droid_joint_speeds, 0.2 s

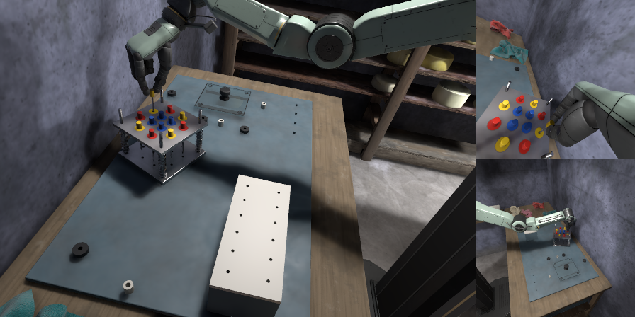R joints 11 56 48 34 -81 -55, 844 -22 1071, 3 6 -100, 71 70 6, 1, tips 21 41 149, 22 68 151, 8 54 76, -13 51 68. Torso joints 732. Base. Camera 547 664 1493, 5 -75 -66, -98 -17 12

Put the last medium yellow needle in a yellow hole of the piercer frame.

[-0.02, 0.02, -0.31, -0.01, 0.22, -0.14, 1.00, 0.000, 0.000, 0.000, 0.000, 0.000, 0.000, 0.000, -0.003, 0.008, 0.000, -0.002, 0.005, 0.000, 0.000, 0.000, 0.00]
